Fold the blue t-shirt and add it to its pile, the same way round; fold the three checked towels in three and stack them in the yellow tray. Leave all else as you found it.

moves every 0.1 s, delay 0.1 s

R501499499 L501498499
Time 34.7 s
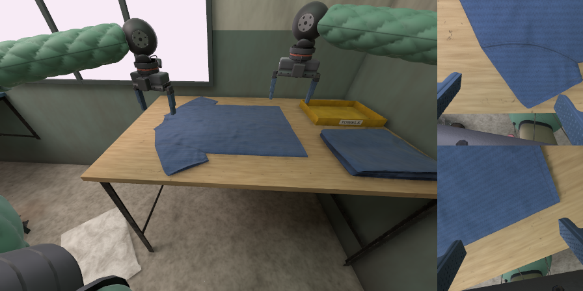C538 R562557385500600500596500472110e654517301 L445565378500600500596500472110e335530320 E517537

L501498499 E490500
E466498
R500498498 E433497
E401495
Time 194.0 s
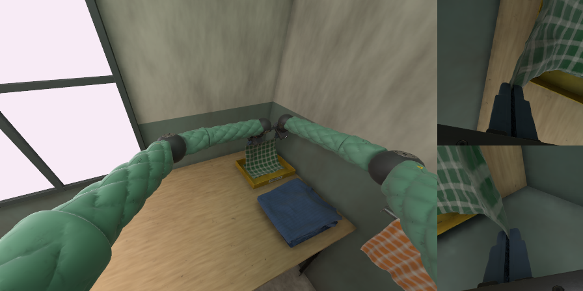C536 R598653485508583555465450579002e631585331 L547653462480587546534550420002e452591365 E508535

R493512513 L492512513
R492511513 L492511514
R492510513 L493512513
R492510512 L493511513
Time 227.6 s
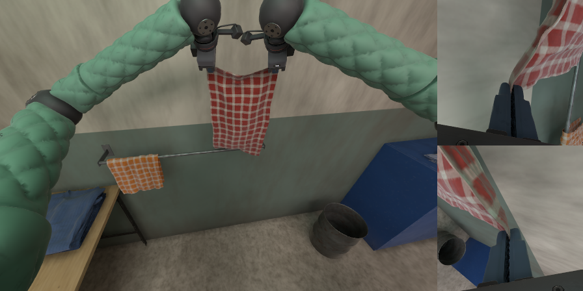C536 R548527398529564571504425566002e644539326 L492528401504566575496575434002e378546354 E508535

hold
hold
L501499498
hold
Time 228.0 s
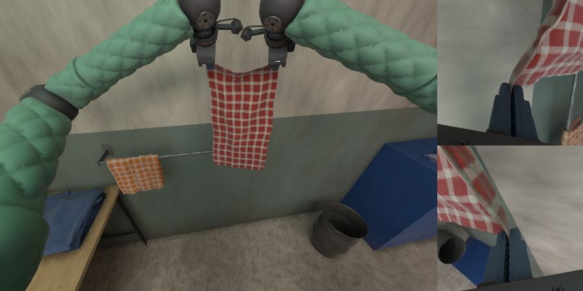C536 R548526398529564571504425566002e644536325 L492526401504566575496575434002e377544353 E508535

hold
hold
L501498498
hold
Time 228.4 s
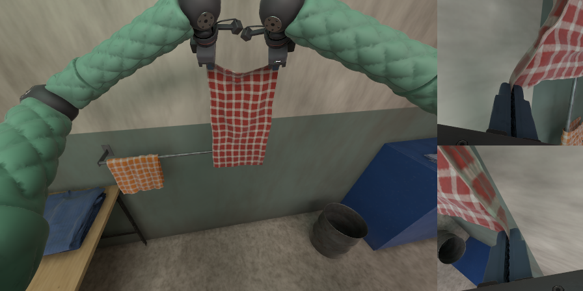C536 R548526398529564571504425566002e644536325 L492526401504566575496575434002e377544353 E508535

hold
L501499498
hold
hold
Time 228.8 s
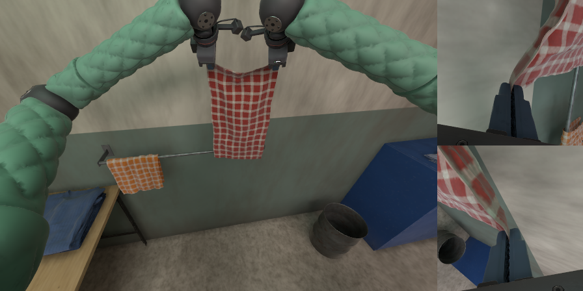C536 R548526398529564571504425566002e644536325 L492526401504566575496575434002e378544353 E508535

hold
hold
hold
hold
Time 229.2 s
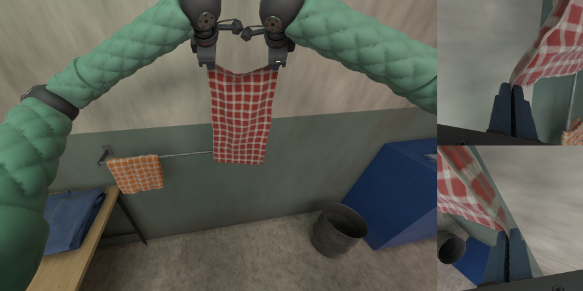C536 R548526398529564571504425566002e644536325 L492527401504566575496575434002e378544353 E508535

hold
B500501502
B499503510
L499498498499500500500 B499507522
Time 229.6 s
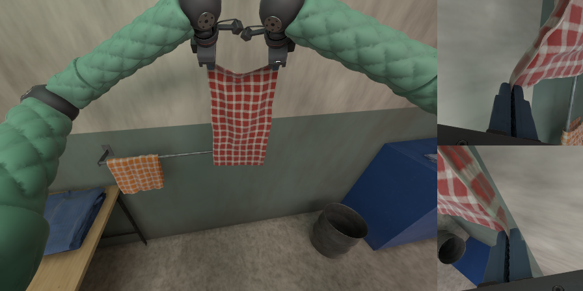C536 R548526398528564571504425566002e644536325 L492527401504566575496575434002e377544353 E508535

R497498497 B498511534
B497515545
B497519555
B496521563
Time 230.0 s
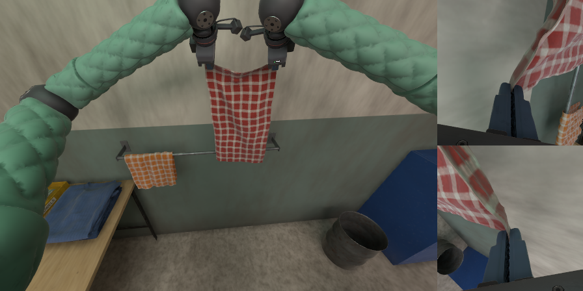C536 R547526398528564571504425566002e641536325 L491526401503567574496574433002e375544353 E508535

B495524572
B495525576
B495526578
B494526580
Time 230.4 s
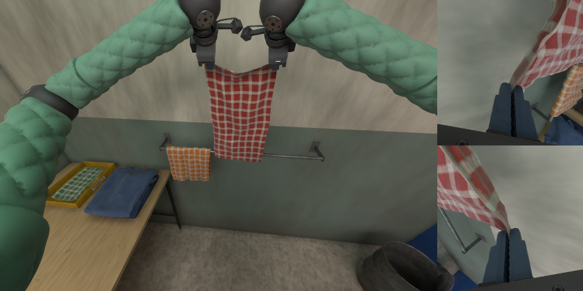C536 R548526397529564571504425566002e644536324 L492526401504567574496574433002e378544353 E508535

B494526578
R499498498 B495525575
B496524572
B496521564
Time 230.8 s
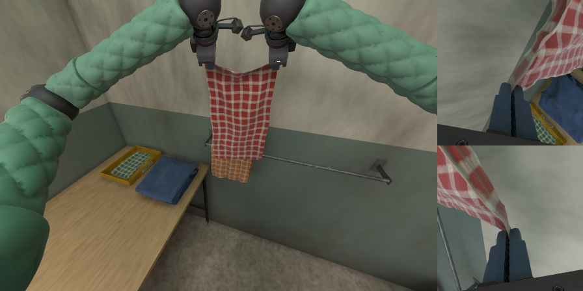C536 R548526397529564571504425566002e644536324 L492526400504567574496574433002e378544353 E508535

B496518556
B497515547
B498511534
B499508524
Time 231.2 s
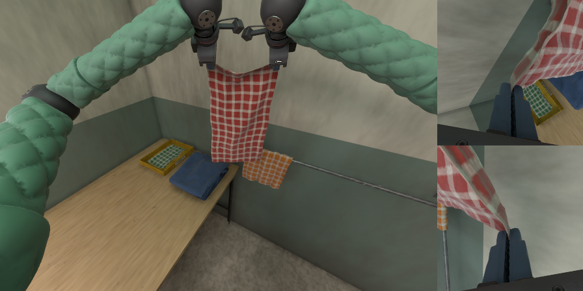C536 R549526397529564571503425566002e646536324 L493526401504567574496574433002e380544353 E508535

B499504512
B501501506
B505501511
B510502522
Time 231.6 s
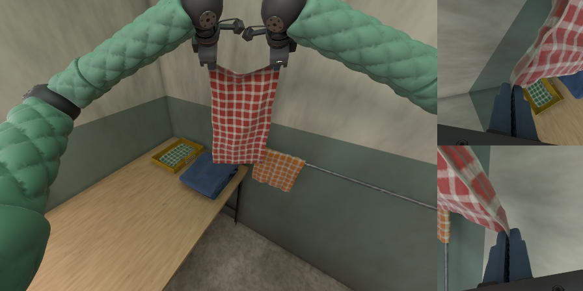C536 R549526398529564571504425566002e646536325 L493526401504567574496574433002e379544354 E508535

B514502531
B517503541
B520505549
B523506555
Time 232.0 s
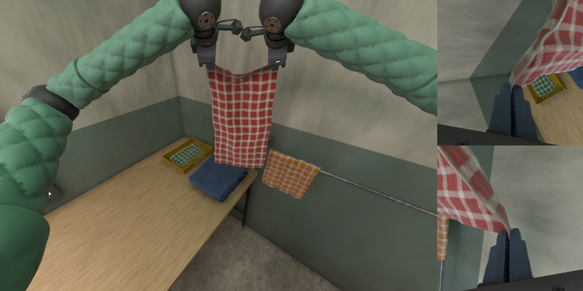C536 R548526399528564571504425566002e643536326 L492527402504567574496574433002e376544354 E508535

R499497497500500500500 B525506560
B527506565
B528506566
R499499498 B527507565
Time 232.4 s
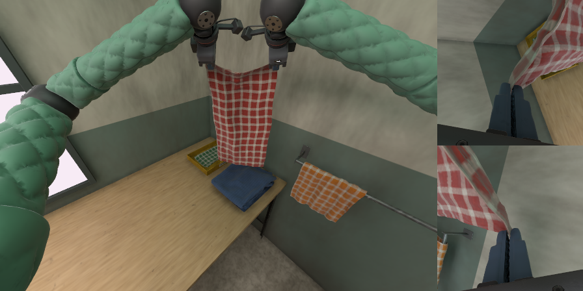C536 R548526398528565571504425566002e644536325 L492526401504567574496574433002e378544353 E508535

B527507566
B525506562
B523505555
B521505550
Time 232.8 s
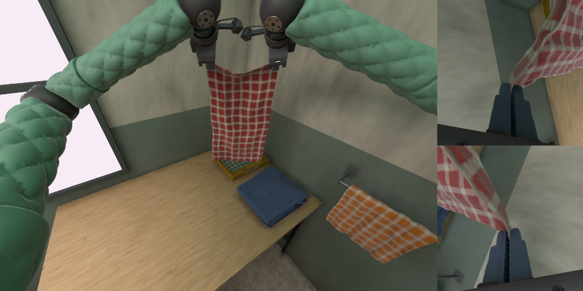C536 R548527397528565571504425567002e644536324 L492527401504567574496574433002e378544352 E508535

B517504541
B513503534
B509502523
B505501512
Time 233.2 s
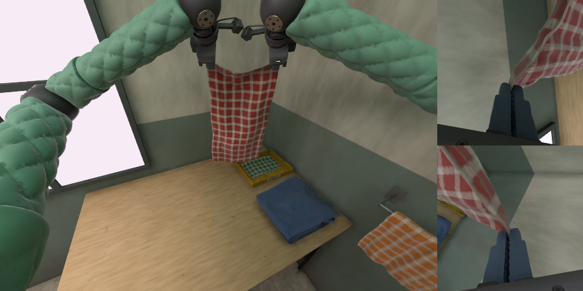C536 R548526397529565571504425566002e645536324 L492526400504567574496574433002e378544352 E508535

hold
hold
hold
hold
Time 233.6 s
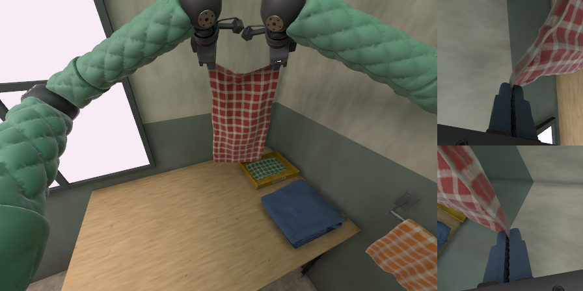C536 R548526397528564571504425566002e645536324 L493526400504567574496574433002e378544353 E508535

hold
hold
hold
hold
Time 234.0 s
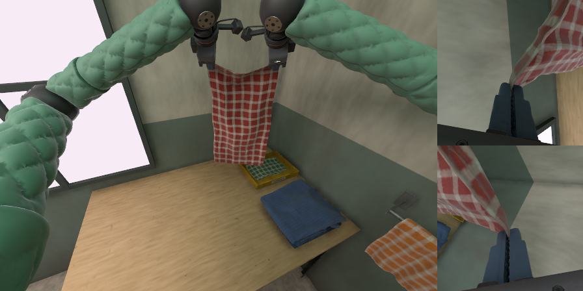C536 R548526398528565571504425566002e644536325 L492527401504567574496574433002e378544353 E508535

R501498497
hold
hold
hold
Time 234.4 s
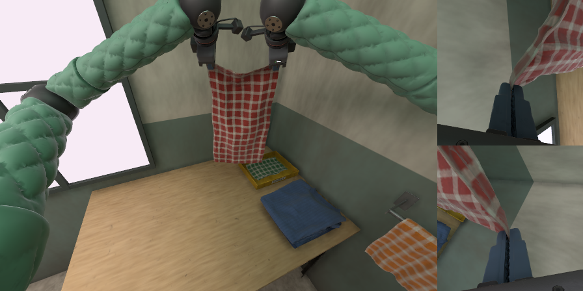C536 R548526398528565571504425566002e644536325 L492526401504567574496574433002e378544353 E508535

hold
hold
hold
hold
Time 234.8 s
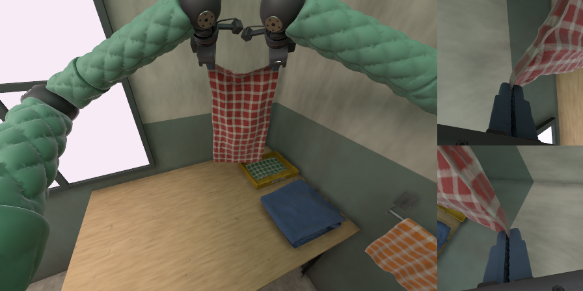C536 R548526398528565571504425566002e644536325 L492526401504567574496574433002e378544353 E508535

hold
hold
hold
hold
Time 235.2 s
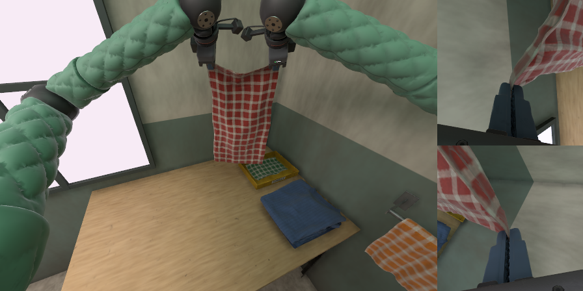C536 R548526398528565571504425566002e644536325 L492526401504567574496574433002e378544353 E508535

hold
hold
hold
hold
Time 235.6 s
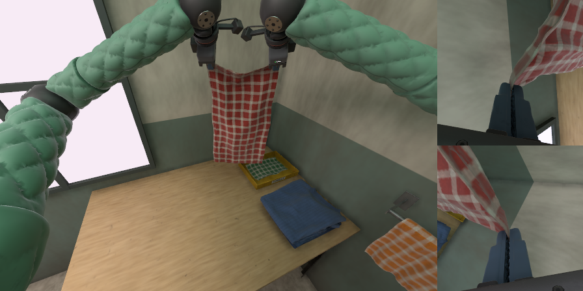C536 R548526398528565571504425566002e644536325 L492526401504567574496574433002e378544353 E508535

hold
hold
hold
hold
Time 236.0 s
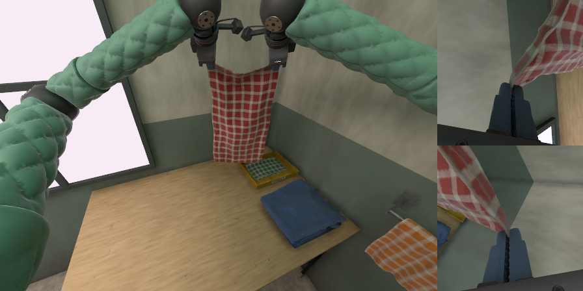C536 R548526398528565571504425566002e644536325 L492526401504567574496574433002e378544353 E508535

hold
hold
hold
hold
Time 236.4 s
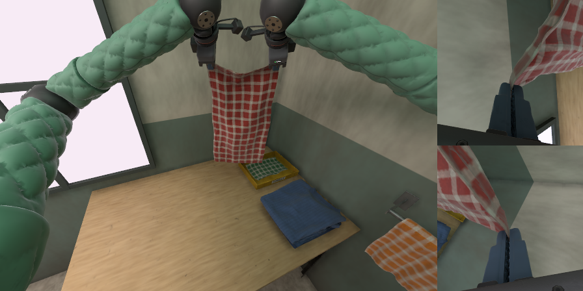C536 R548526398528565571504425566002e644536325 L492526401504567574496574433002e378544353 E508535

hold
hold
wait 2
R501499500e500500500 L501499499e501499500
R502499502e502495497 L502499500e499494499
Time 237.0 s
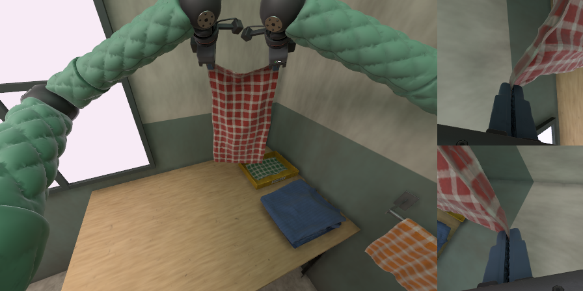C536 R548526398528565571504425566002e644536325 L492526401504567574496574433002e378544353 E508535

R504499504500499500500e504494495 L504499502500499500500e501492500
R506500506e505494494 L505500504499498500500e505494502
R509501510499498500500e506492493 L508501507e509498504
R511502514499498500500e507489491 L510502510499498500500
